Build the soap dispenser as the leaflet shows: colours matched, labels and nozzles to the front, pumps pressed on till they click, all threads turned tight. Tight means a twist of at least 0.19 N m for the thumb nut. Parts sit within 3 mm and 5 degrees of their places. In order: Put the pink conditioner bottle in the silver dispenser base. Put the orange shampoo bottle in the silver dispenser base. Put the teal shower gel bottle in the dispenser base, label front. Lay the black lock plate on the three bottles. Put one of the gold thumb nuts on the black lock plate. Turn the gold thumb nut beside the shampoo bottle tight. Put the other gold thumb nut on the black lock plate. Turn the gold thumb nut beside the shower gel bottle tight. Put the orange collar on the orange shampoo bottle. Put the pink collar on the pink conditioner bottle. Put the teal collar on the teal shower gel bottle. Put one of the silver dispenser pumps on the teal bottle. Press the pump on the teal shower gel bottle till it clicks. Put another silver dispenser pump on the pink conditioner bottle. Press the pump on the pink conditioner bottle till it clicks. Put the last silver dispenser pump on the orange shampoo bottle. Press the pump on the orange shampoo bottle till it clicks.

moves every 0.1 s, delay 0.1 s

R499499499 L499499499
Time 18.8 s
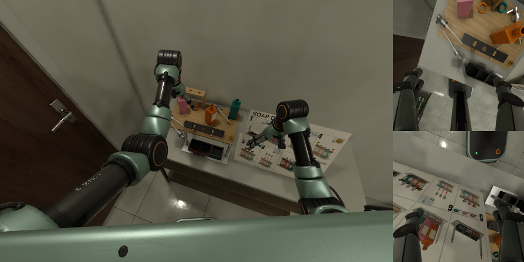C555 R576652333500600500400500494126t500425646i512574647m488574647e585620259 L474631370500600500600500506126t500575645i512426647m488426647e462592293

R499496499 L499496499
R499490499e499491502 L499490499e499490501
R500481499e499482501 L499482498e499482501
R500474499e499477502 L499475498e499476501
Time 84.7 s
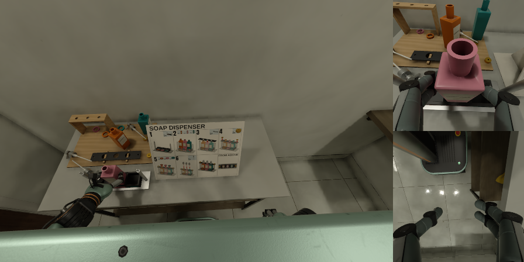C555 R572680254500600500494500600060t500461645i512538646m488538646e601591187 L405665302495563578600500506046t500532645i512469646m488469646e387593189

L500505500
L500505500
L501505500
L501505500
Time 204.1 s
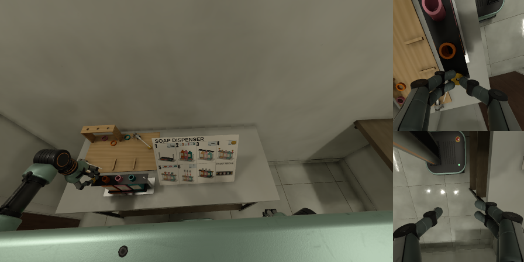C555 R572680254500600500494500600060t500461645i512538646m488538646e601591187 L375677300500600500469500405006t500510641i512487645m488486645e377601223

L499502499500522500500
L499502499500523500500
L499502499500522500500
L499502500500523500500
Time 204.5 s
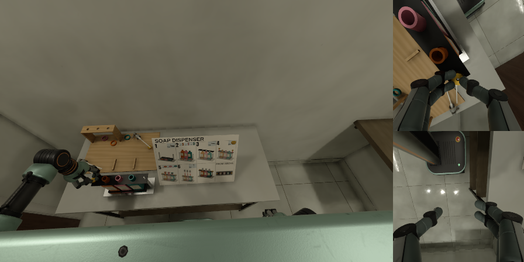C555 R572680254500600500494500600060t500461645i512538646m488538646e601591187 L375677300500600500441500419006t500510641i512487645m488486645e377601223

L499502500500523500500
L498502500500522500500
L498502500500522500500
L498502500500523500500
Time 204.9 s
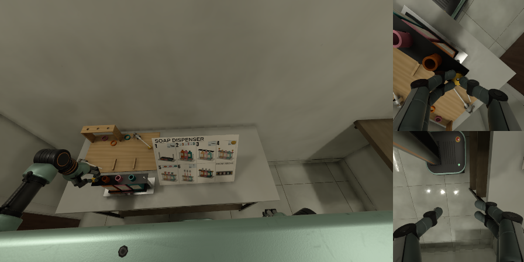C555 R572680254500600500494500600060t500461645i512538646m488538646e601591187 L375677300500600500419500442006t500510641i512487645m488486645e378601223

L498502501500523500500
L498502501500519500500
L498502501500514500500
L498502501500510500500
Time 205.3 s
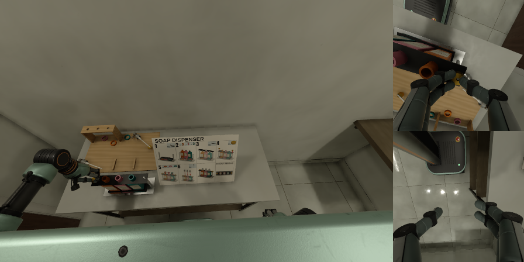C555 R572680254500600500494500600060t500461645i512538646m488538646e601591187 L375677301500600500405500469006t500510641i512487645m488486645e378601224

L498502501500508500500
L499500501500498500500
hold
Lt500484493
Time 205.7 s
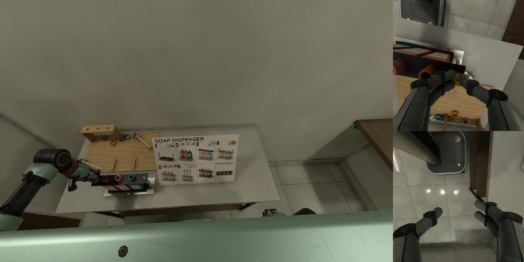C555 R572680254500600500494500600060t500461645i512538646m488538646e601591187 L375677301499600500403499477006t500510641i512487645m488486645e378601224

hold
hold
L500501501500501500500
L500501501500504500500
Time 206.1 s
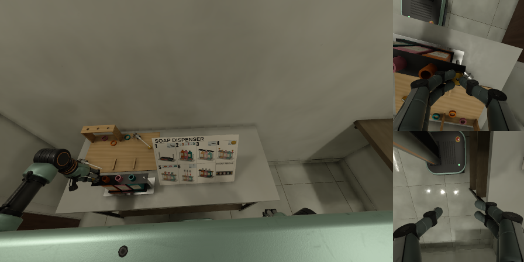C555 R572680254500600500494500600060t500461645i512538646m488538646e601591187 L375677301499600500403499475006t500510642i512487645m488486646e378601224

hold
hold
hold
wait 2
L499501501500503499500
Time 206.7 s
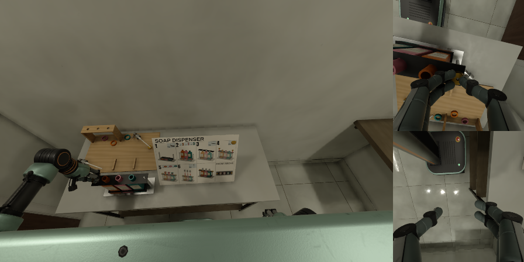C555 R572680254500600500494500600060t500461645i512538646m488538646e601591187 L375677301499600500402499478006t500510642i512487645m488486646e378601224

L499501501500505499500
L500501501500504500500
hold
hold
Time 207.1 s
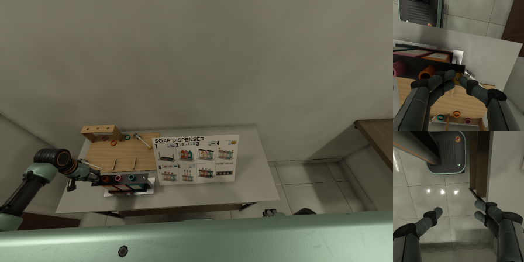C555 R572680254500600500494500600060t500461645i512538646m488538646e601591187 L375677301499600500402499483006t500510642i512487645m488486646e378601224

hold
hold
L500500500500500500500
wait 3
L500499500500500500500
hold
hold
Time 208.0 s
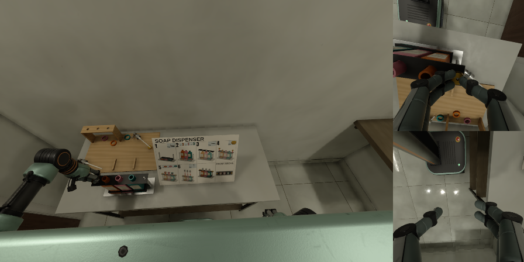C555 R572680254500600500494500600060t500461645i512538646m488538646e601591187 L375677300498600499402498482006t500509642i512487645m488486646e378601223

hold
Lt500485492m500516493
Lt500493496i500507497m500509496
Lt500508501i500495500m500496500
Lt500517503i500488501m500489501
Lt500519504i500486502m500487502
Lt500515503m500489501
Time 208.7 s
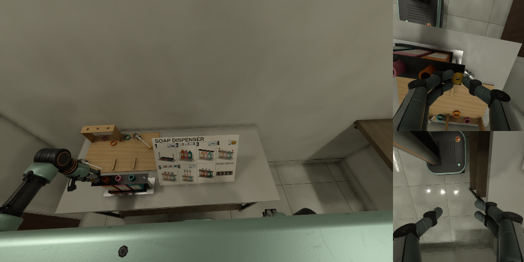C555 R572680254500600500494500600060t500461645i512538646m488538646e601591187 L375677300498600500402498482021t500519644i512481645m488481646e378601223

Lt500505501i500495501m500495501
Li500499500m500499500
L501498499t500502500i500497500m500497500
L501490500500501499500
L500481500
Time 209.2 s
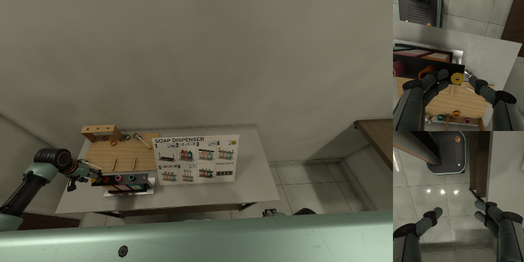C555 R572680254500600500494500600060t500461645i512538646m488538646e601591186 L375677300499600499402499482038t500528646i512474647m488473647e378601223

L499476500
L500478499
L500485500
hold
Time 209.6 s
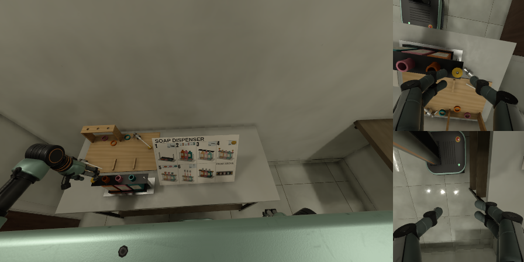C555 R572680254500600500494500600060t500461645i512538646m488538646e601591186 L375669300499600500401499483042t500530646i512471647m488471647e372594223

hold
hold
hold
L505499505501498500500t500499500i500501500m500501500
L511500513501495500500
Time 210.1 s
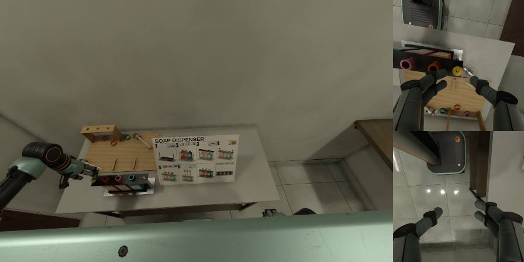C555 R572680254500600500494500600060t500461645i512538646m488538646e601591186 L375667300500600499401499483042t500530646i512471647m488471647e371592223

L520500526500490500500
L528500536500487500500
L534500543500485500500
L536500546500483500500
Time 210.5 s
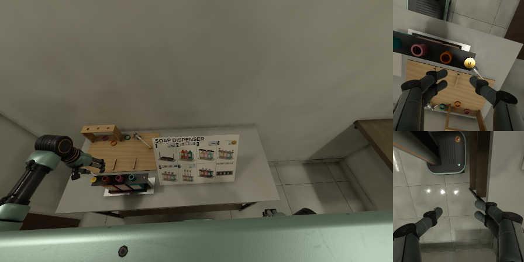C555 R572680254500600500494500600060t500461645i512538646m488538646e602591187 L382668310500600500404500471040t500529646i512472647m488472647e382606231

L537500548500483500500
L537500546500483501500
L537499545500483501500
L536499545500483500500
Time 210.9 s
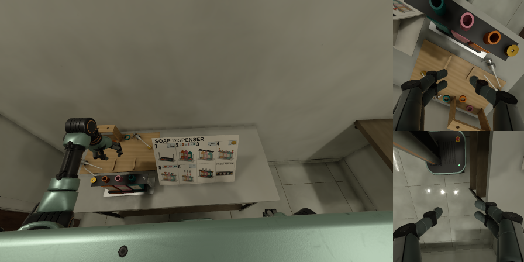C555 R572680253500600500494500600060t500461645i512538646m488538646e601591186 L396668329500600500414500449040t500529646i512472647m488472647e403618250

L536499546501483500500
L535500545501484500500
L534500543501484500500
L531500541501485500500
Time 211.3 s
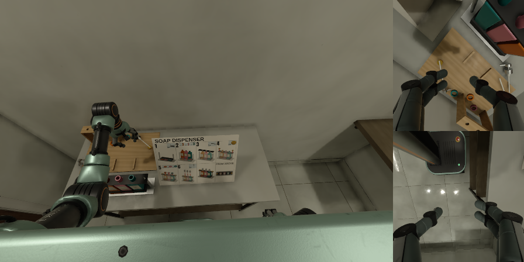C555 R572680253500600500494500600060t500461645i512538646m488538646e601591186 L411668348500600500428500430040t500529646i512472647m488472647e420617270

L523499529501489501500
L515498518501493501500
L507499508501496500500
hold
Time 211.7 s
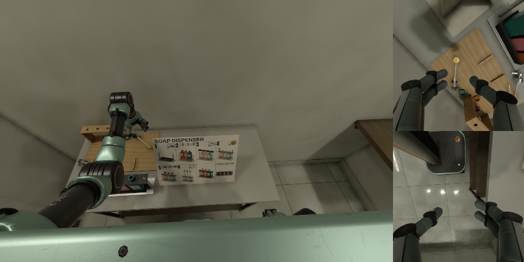C555 R572680253500600500494500600060t500461645i512538646m488538646e601591186 L421668361500600500441500419040t500529646i512472647m488472647e429610282

hold
hold
hold
hold
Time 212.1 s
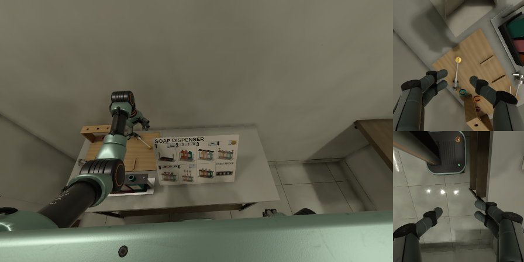C555 R572680253500600500494500600060t500461645i512538646m488538646e601591186 L421668362500600501442501419040t500529646i512472647m488472647e429609283

R500501499 L500501499
R500506499e500507500 L500505499e500506501
R500513499e501514500 L500512498e500513501
R499519499e499521500 L500519498e500519501
R499525499e495525499 L500525499e500521501
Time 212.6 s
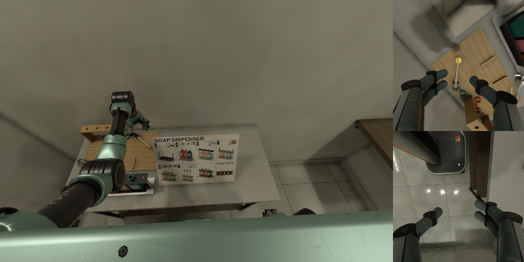C555 R572680253500600500494500600060t500461645i512538646m488538646e601591186 L421669362500600501442500419040t500529646i512472647m488472647e429609283

R500527499e494527498 L500527499e500522501
R500523499e498523500 L499522499e500521501
R500520499e500521500 L499520499e500520501
R499519499e500521500 L500519499e500520501
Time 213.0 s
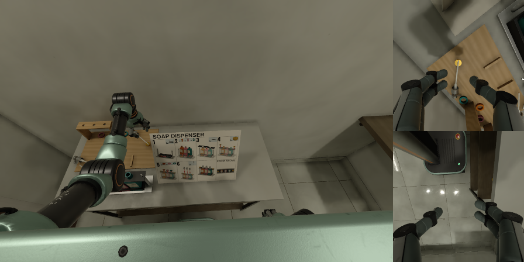C555 R572682253500600500494500600060t500461645i512538646m488538646e599592185 L421670362500600500442500419040t500529646i512472647m488472647e429609283

R500520499e500521500 L500520499e500520501
R500519499e501520500 L500519499e500520501
R500519499e501520500 L499519499e500520501
R499519499e501520500 L500518499e500520501
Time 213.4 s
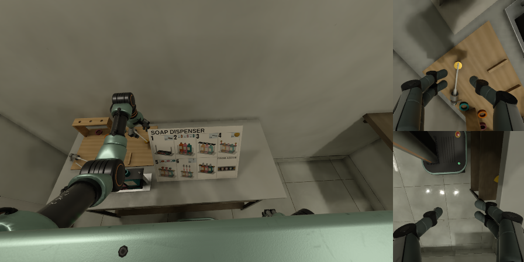C555 R572682253500600500494500600060t500461645i512538646m488538646e599592186 L421670362500600501442500419040t500529646i512472647m488472647e429609283

R500519499e501521500 L500519499e500520501
R500520499e501521500 L500520499e500520501
R500520499e500521500 L500520499e500521501
R499517499e503520501 L500517499e500521501
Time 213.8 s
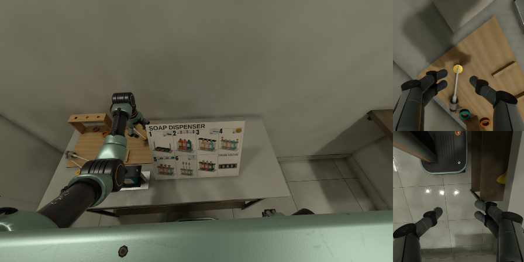C555 R572682253500600500494500600060t500461645i512538646m488538646e599592186 L421670362500600501442500419040t500529646i512472647m488472647e429609283

R499510499e507514502 L500510499e500518501
R500504499
L499499499
hold
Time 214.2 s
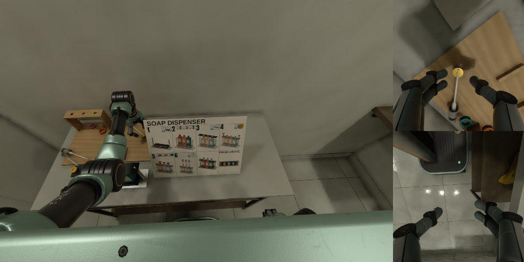C555 R572680253500600500494500600060t500461645i512538646m488538646e601590186 L422668362500600501442500419040t500529646i512472647m488472647e429609283

hold
hold
hold
hold
hold
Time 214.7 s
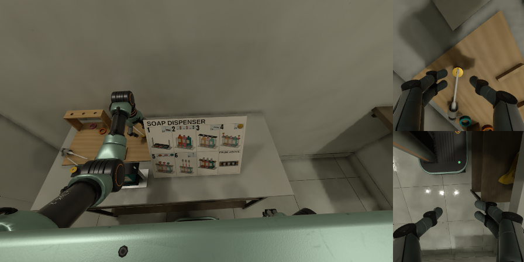C555 R572680253500600500494500600060t500461645i512538646m488538646e601591186 L421668362500600501442501419040t500529646i512472647m488472647e429609283

L500502499
L500506498
L499512498499500500500
L499515498
L499516499
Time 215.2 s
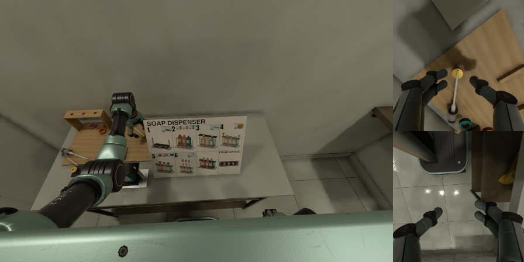C555 R572680253500600500494500600060t500461645i512538646m488538646e601591186 L421671362500600500442500419040t500529646i512472647m488472647e429609283

L500514499
L500510499
L500506499
hold
